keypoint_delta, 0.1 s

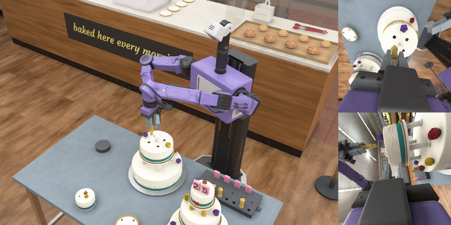R -55 1262 1489, 11 0 -99, 0 100 0, 22. L -80 1114 1321, 1 100 0, 54 -1 84, 22. Base. Camera 2202, 0 62 79, 100 -1 0

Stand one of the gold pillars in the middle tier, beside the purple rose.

R501499500499501500499501500 L487517505487501481510500517 B500500500
